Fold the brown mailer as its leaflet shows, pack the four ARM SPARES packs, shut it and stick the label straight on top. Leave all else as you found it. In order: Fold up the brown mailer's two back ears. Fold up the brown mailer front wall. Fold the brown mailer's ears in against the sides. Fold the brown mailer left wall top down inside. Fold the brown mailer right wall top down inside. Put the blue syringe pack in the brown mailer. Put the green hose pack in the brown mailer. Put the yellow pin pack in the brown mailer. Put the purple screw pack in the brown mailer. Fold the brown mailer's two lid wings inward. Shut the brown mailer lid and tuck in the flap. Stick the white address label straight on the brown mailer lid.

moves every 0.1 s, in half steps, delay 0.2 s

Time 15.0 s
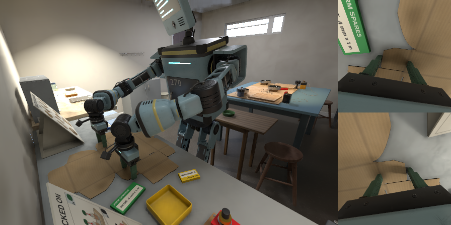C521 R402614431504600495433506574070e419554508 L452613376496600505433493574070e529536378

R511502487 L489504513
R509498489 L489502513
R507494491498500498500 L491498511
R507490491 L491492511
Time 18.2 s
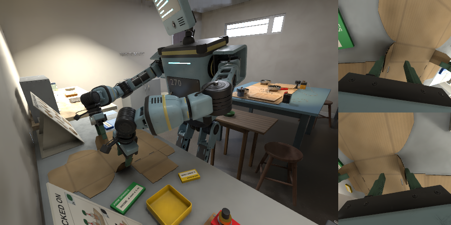C521 R409601423527591470439540568048e417556513 L445601383472591530439459568048e537537374

R541524457 L459526543
R535538461 L465540539
R524544472 L476544526
R513534485 L487536513
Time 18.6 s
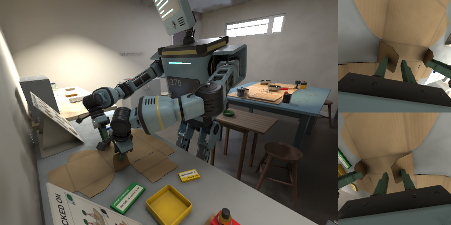C521 R417605414528591469439542567035e422558506 L438605392472591531439458567036e530540378

R506518494500500502500 L492520507498500498500
R500482500504500506500 L500482500494500494500
R496446506511500511500 L504450498489500491497
R493424511515502515500 L508428493487500487500
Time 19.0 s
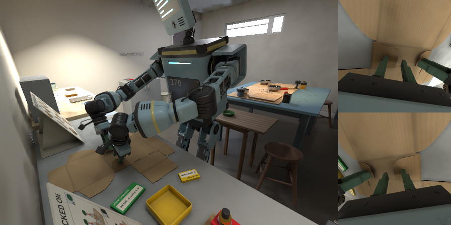C521 R419608413527592470438540568035e423559504 L436608394474592529438460568036e527540381

R496424522517496517511 L510428495485500485503
R504446556511472517500 L510450497487500489500
R515472589505446518524e462488563 L510474501491500491504
R526494608505430516500e462498581 L510490503493500492500
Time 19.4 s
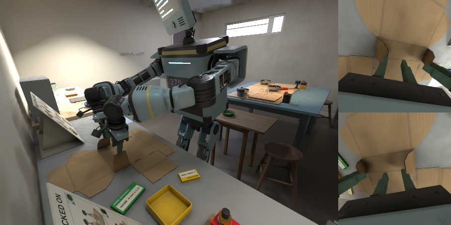C521 R418592419516597481428525565046e419551505 L438594392482596519435474571036e525530379

R534498610503424516504 L508492505496502494504
R554510602503424516500 L510498503496500494500
R571514587503424516500 L508496501496500496504
R587524572503424516500 L508498503496500496500
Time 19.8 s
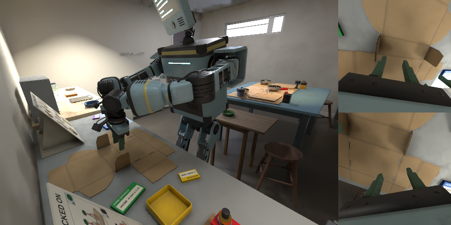C521 R426591442510599490402512518064e412551522 L440592393487598515434480573044e524528379

R596530557503422518500 L508500503494500494504
R597538533503426516500 L510500503494500494500
R587544508501434514500 L510498503496500494504e498486500
R574546493501442512500 L510500503496500494500
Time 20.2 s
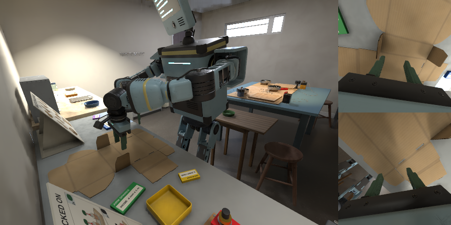C521 R446598453501600495407499462064e413554524 L442592394490599511434485573052e524526379

R555538486501454510500 L508500505496500494503
R529522490500474506500 L508502505496500494500
R510508495 L508500505494500496504
L507500508494500496500
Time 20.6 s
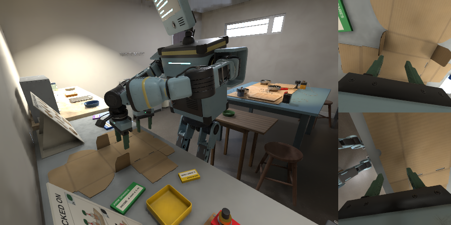C521 R458606451494600495426493433064e417558516 L444592395494600507433491574059e523524379

L506502506496500494504
L506504506496500494500
L506504506496500494507
L509506509496500494500
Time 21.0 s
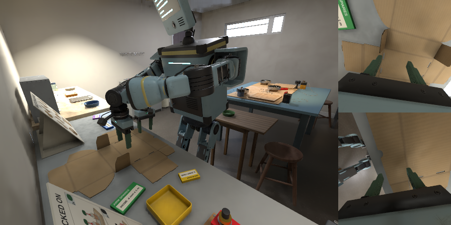C521 R458606451494600495426493433064e417558516 L446592396497600503433496574067e522523380

L507514516498500494517
L500532530503500492500
L495552544507500491518
L492560549509500491500
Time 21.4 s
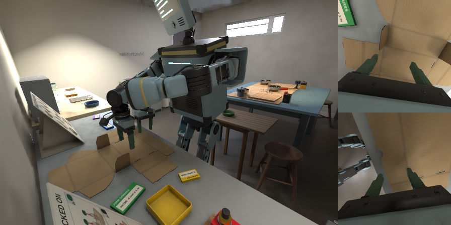C521 R459606451494600495426493433064e417558516 L447596400502600502433500574091e520525382

L491552543507500491500
L494530525
L499510508
hold
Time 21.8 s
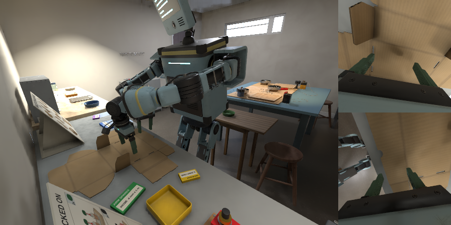C521 R458606451495600495426493433064e417558516 L445606409508599507433501574106e514532388

hold
R496516500 L496518504
R492530501 L495536508
R494532500 L497540508500502500500
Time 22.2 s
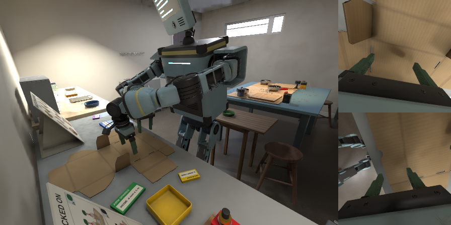C521 R458607451494600495426493433064e417558516 L445608409508599507433500574106e514533389

R498526500 L498532502
R500520500 L502528500
R500514500 L502528498
R498508496 L502530498
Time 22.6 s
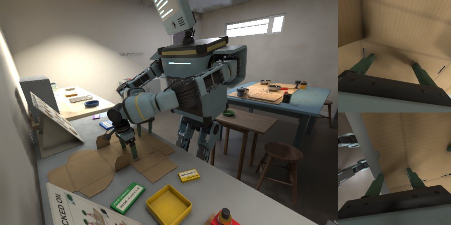C521 R457613451494600495426493433064e418560518 L445613410507600507433500575106e513536391

R493506492 L504530500
R487506487 L506530504
R481504481 L510530505
R481502481
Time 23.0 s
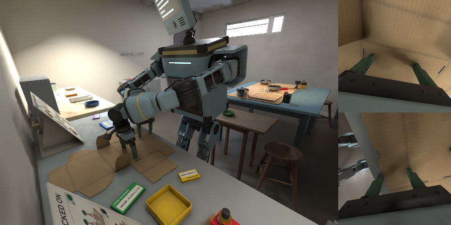C521 R457613451496600497426495433066e418560518 L445613410507600506433500575106e513536391

R483500483
R483496485e494488496
R483490485e494486496
R483486483
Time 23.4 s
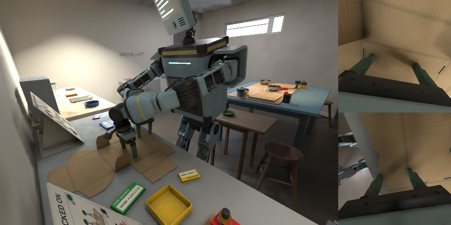C521 R457614451497600498426496433066e418560517 L445613410505600505433500575106e514536390

R485482483494502504500 L511530507
R485478483
R485476481
R482476479
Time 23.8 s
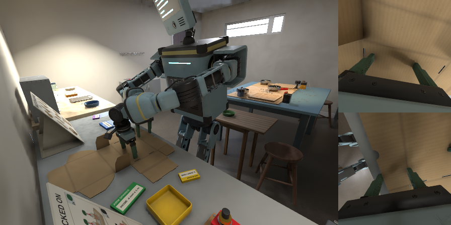C521 R456611451496600498426496433066e417558517 L445613410505600505433500574106e514536390

R480474477
R478474476
R478476474
R476478474
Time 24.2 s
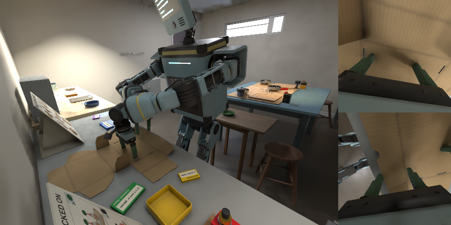C521 R455606450496600498427496432067e416556516 L444613410505600505433500574106e514536390

R474482472
R478490476 L513530507506502494500
hold
hold
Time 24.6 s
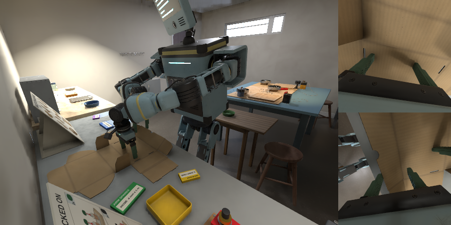C521 R453602448497600498427497432067e416554514 L444613410505600505433500574106e514536390

R500502494 L510530505
R513502507 L508530503
R521516516484502503500 L506530502
R524530522478502500500 L504530500
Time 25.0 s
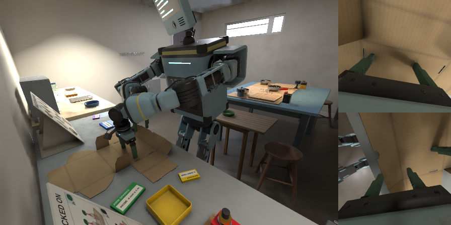C521 R455602449496600497426494433064e416555515 L444613410506600506433500574106e513536390

R513538513476502498500
R500540500478502498500
R487524489486500499500
R481504483 L504530500
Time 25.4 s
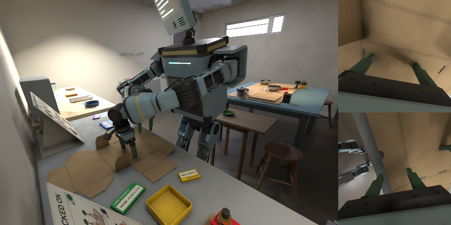C521 R458610452495598480425483436064e416560525 L444613410507600506433500574106e513536391

R483484483492502503500
R485470487482504507500
R481464483475504510500
R474464480473504508497
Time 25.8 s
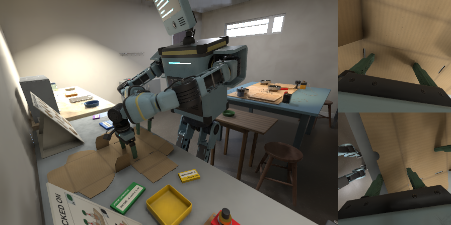C521 R455607449493596472425476438065e415559528 L444613410507600506433500574106e513536391

R468468474470506504500
R460474469470508500487
R451486461473506492500
R444498454479502486496
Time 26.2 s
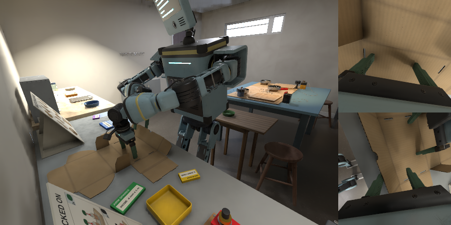C521 R450600445488587453424461448050e414558535 L444613410507600506433500574106e513536391

R444516454483500487500e496494522
R451532457487502491500
R461540467492502495500
R472538478
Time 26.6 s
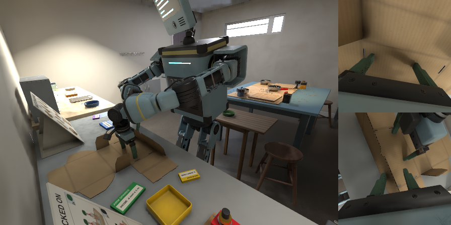C521 R440602437496581441420462454046e413558540 L444613410507600506433500574106e513536391

R483530487500500500500
hold
R485526489
hold
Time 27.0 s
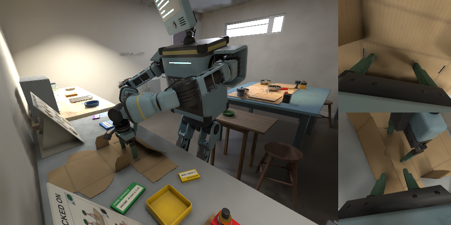C521 R438605435499580440419464453046e413558540 L444613410506600506433500574106e513536391

hold
hold
L504506500
L506484498502502498484
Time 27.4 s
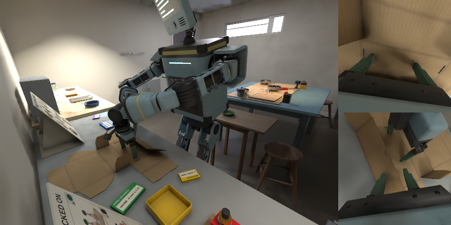C521 R438605435498580440419464453046e413558540 L444613410507600506433500574106e513536391

L513476485
L518476469502500500463
L525492464502500498500
L527500458500500498460
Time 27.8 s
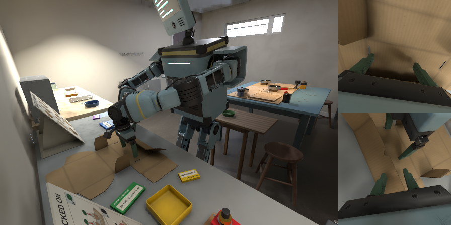C521 R437605434498580440420463454046e413559540 L447609407507600507433500574106e516534387

L529506456500500498460
L527506456502500500460
L517506455502500500463
L503506454500500500475
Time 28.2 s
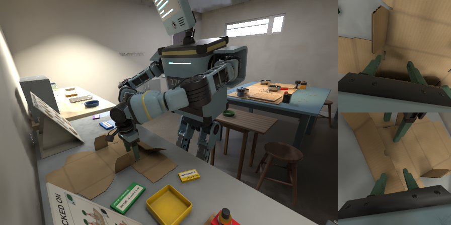C521 R437605434497580439420462454046e413558540 L453609397508599507433500574056e523533381

L481508453
L458508453
L450508453
L457508457500500500469
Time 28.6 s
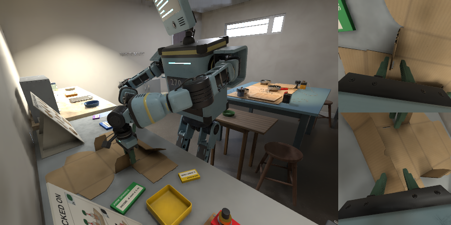C521 R437605434497580439420462454046e413558540 L449610387507599507433500574031e520534384

L474506476
hold
hold
R498516500 L496504502498502502500
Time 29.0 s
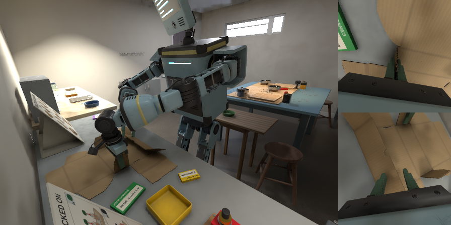C521 R437605434497580439420462454045e413558540 L444610381508599507433500574003e513536391

R502500502514500503500 L498500504491502509500
R506480506527498508500 L500496504483502517500
R511456507533496512500 L504494506478502526500
R513440509539494511497 L507494508472502530500
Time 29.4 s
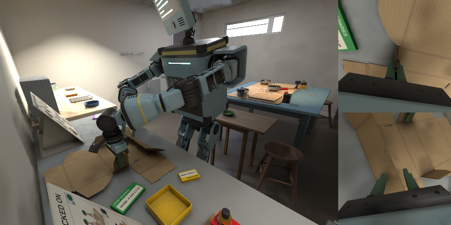C521 R438603435496585448421465450046e412556535 L443609381501600500433501574002e518533385

R505446512540510505500 L509494509470502532500e547470462
R493470513534536496500 L511494509470502532500
R485492513525558490500 L511496507468502532500
R481502511521572486495e510500467 L509496509468502532500
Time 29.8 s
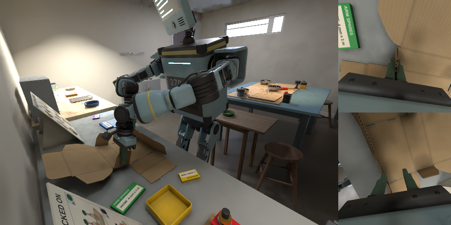C521 R439592437491596473416478450043e411548521 L445607383477595479433500574002e528527377

R479506512519576485500e508502473 L511498509470500530500
R477508510519576485500e511508479 L511500507472500530500
R479512512519578485500e511512483 L506500506480500522500
R479510512517576485495
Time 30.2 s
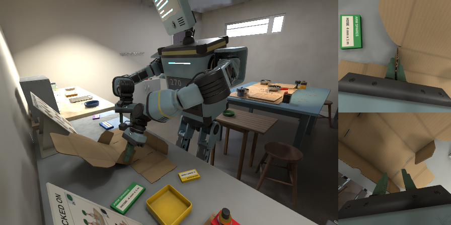C521 R434593440493599493400493501038e413549515 L447605385455580460433500574002e534528374

R479510510517574485500e501494490 L500504500498500502500
R481510509517574485500e497488492
R484508507515564487500e502496494
R488508505511550489500e502500496
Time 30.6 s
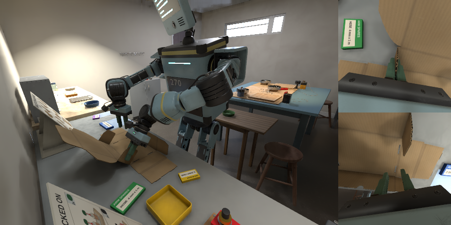C521 R430595442505600507417500556033e414549513 L448605386452577458433500574002e534528373

R492504503508530493500e498494498
R496504502504512498500
hold
hold
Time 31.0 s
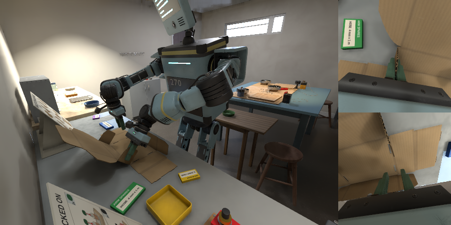C521 R428596443513598512433500575033e414548513 L448605386452577458433500574002e534529373

R485512489508500493497
R470524476515500485500
R466528470517498483500
R466528470517498483500
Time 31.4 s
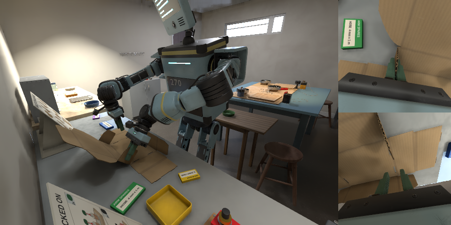C521 R425598440519597517434500575030e416548508 L448605386452577457433500574002e534529373

R468526474517500485500
R472520478513500487500
R477516482511500489470
R485512489508500493500
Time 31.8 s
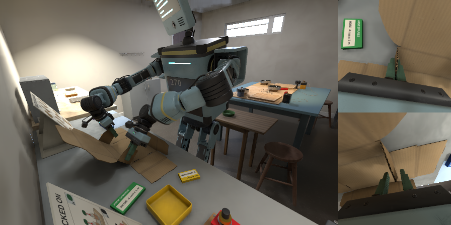C521 R418603435531591528433500574030e423546493 L448605386452577458433500575002e534529373

hold
hold
L502504494496498500516
hold
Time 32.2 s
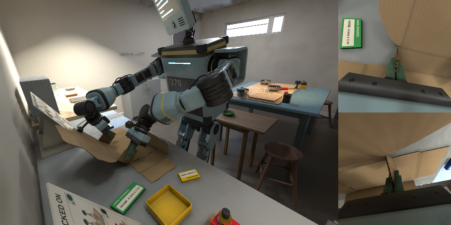C521 R417605433535589531433501574002e428544486 L447605386452577458434499575002e534529373

L500502496498500500500
L498500498
R500502500498500504500 L500500500500500500510
R502506502491498511500 L504494504
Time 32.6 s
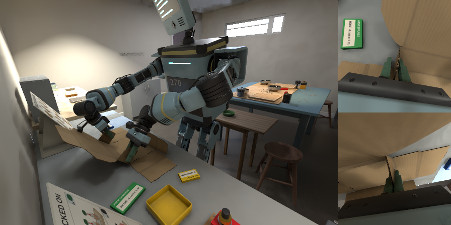C521 R417605434535589531433500575002e428544487 L448605385452576457433500575018e534529373

R504510506483498517500 L509488507
R507512508478500524500 L515472515
R509514507474500526500 L528452528
R509516507472500528500e467516571 L545444541507500491493
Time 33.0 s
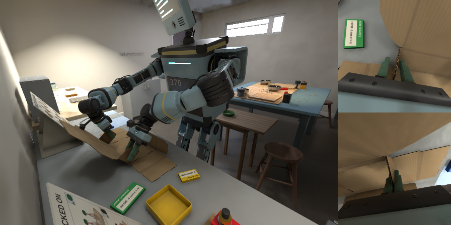C521 R417606434523595521433500574002e421548498 L450602387452576457433500575028e536527372

R511518507472500528500 L564448547520500478500
R509520507472498528500 L580458556532500466486
R508520505474498528500 L597470565541498455500
R508520505476500526500 L603486571541500455495
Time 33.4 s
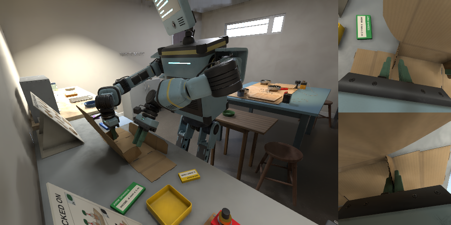C521 R419609436500600500433500574002e415551512 L463591397464588468433500575012e542518369

R508520505476500526500 L606502578537500461500
R506516504483498517500 L598514573530500468495
R504510502492498507500 L583514562524500474500
L557510542517500481500
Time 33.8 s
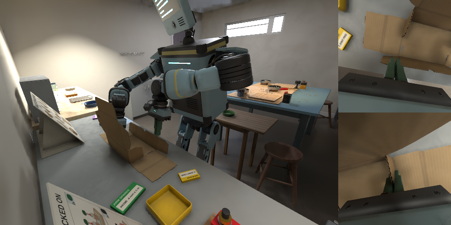C521 R420611436481597483433500575002e414554521 L486590413491599492433500574000e548516367

L528506520
hold
hold
hold
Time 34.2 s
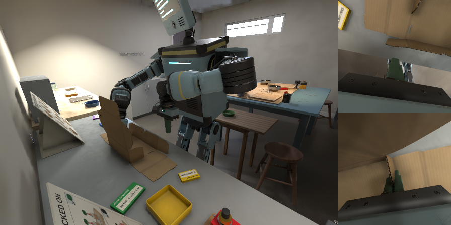C521 R420611436480596482433500574002e414555521 L494591418500600499433500574000e549518367

hold
R502514500502500500506
R502522500 L500506500
R500528500 L500534502502498500500e494512500
R500532500 L500564502502496500500
R498526500 L500580494500496500500
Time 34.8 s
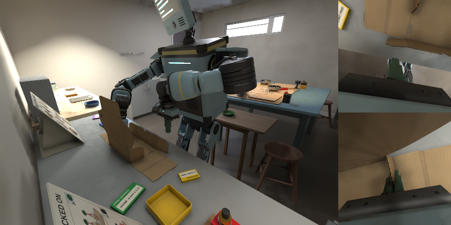C521 R420612437479596481434500575003e414555521 L494592418500600500433500574000e549519367

L497580482
L485554459500498500500
L472524440
L457506435
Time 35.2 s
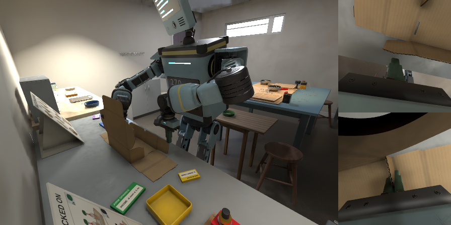C521 R420613437479596481434500575003e414556521 L494609417500600500432500573000e548528367

L445500440
L429500457
L414502480
R502528500 L407504513e424504532
